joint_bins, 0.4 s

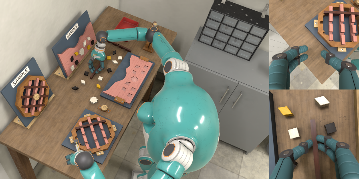R joints 37 77 -26 92 94 -79 38, 457 -405 25, 10 29 -95, 93 -36 -1, 7, tips 0 -11 146, 12 13 147, -12 14 147. L joints 47 65 -22 116 -93 82 -105, 454 204 122, 22 -44 -87, -91 -42 -1, 30, tips 0 25 146, 12 -23 146, -12 -23 146. Torso joints 476. Base. Camera 311 788 1462, -6 -60 -80, -99 -7 12

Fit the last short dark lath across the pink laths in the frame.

140 135 133 156 130 119 173 0 128 128 128 128 128 128 128 128 128 128 128 128 128 128 128 128 61 128 128 128 128 128 128 128 128 128 128 128 128 128
